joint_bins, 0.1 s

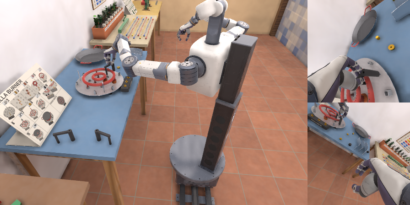R joints 94 99 -76 121 97 -69 3, 420 -410 219, 0 0 -100, 94 34 0, 34, tips 15 22 124, 24 71 125, 6 71 125, -10 40 66, -22 40 60. L joints 81 9 -71 53 36 -78 35, 763 101 121, 1 30 -95, -100 3 0, 6, tips 15 -35 124, 24 -57 125, 7 -57 125, -10 -43 56, -22 -42 51. Torso joints 621. Base. Camera -276 1015 819, 45 -64 -63, -82 -57 -1

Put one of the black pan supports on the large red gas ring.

128 128 128 128 128 128 128 91 128 128 128 128 128 128 128 128 128 128 128 128 128 128 128 127 128 128 128 128 129 128 0 128 128 128 128 128 128 128 128 128 128 128 128 128 128 128 128 128 128 128
